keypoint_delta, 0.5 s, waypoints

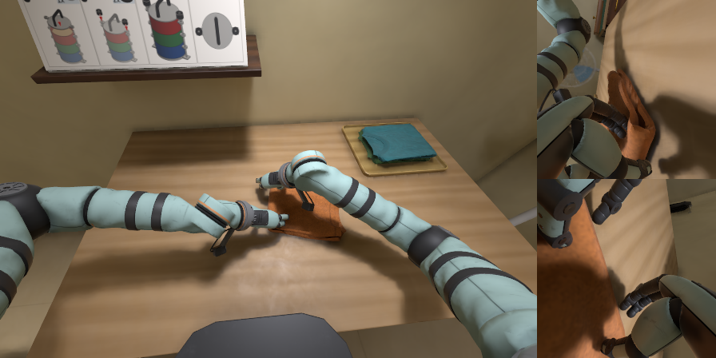R 25 506 364, 15 86 49, -99 12 9, 40, tips 13 13 105, 18 65 106, 3 66 105. L 14 506 249, 14 86 49, -99 11 9, 40, tips 13 -13 104, 17 -65 106, 4 -66 105. Base. Head -5 42. Camera 1310, 1 79 61, 100 -2 0

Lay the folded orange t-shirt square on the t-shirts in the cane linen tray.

R500509500504500499495501500t500500500i500501499m501500500 L500509500495501500504500499t500501500i500500500m500501500 B500500500
